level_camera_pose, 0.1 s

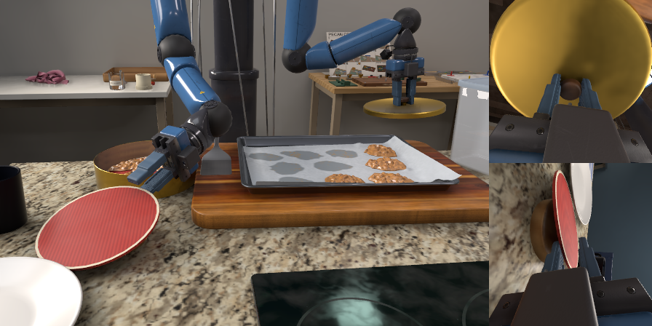R -185 295 655, -55 35 -76, -21 -94 -28, 26. L 475 254 1181, 10 99 -3, -98 9 -15, 30. Base. Camera 369, 0 36 93, 100 0 0
R454574414445535424479406472026 L619563545510599497402509485030 B500500500

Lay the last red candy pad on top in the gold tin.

R454572414445531423481405475026 L619563545510599497402509485000
